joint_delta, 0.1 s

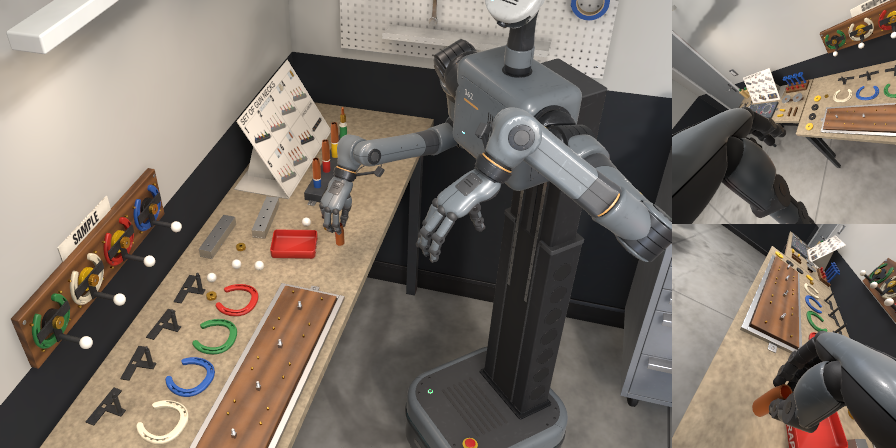R joints -25 16 -5 128 29 -68 -22, 398 -255 971, -1 0 -100, 88 48 -1, 14, tips 16 30 123, 25 61 125, 6 60 125, -13 41 58. L joints 14 84 27 123 86 -97 34, 472 382 1430, 0 0 -100, -100 0 0, 96, tips 17 13 122, 29 -106 123, 6 -107 125, -18 -107 121. Torso joints 857. Base. Camera 1111 1257 2318, -33 -71 -63, -90 44 -3

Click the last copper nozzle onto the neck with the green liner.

R474503559547512475536486t503520494i499488496m500492496r500500499 L500500500500500500501500 B500500500
